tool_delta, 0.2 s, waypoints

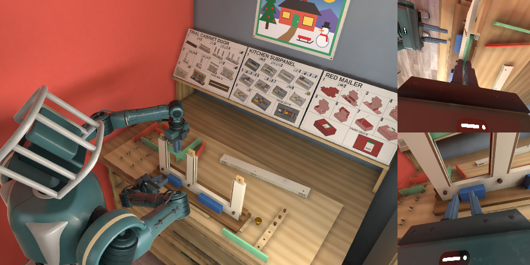R -137 1069 1044, 61 23 76, 78 0 -62, 24. L -70 926 1092, 1 100 0, 63 0 78, 7. Base. Camera 1154, 2 61 80, 100 -3 0

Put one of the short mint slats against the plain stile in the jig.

R500500500 L500500530503500500494
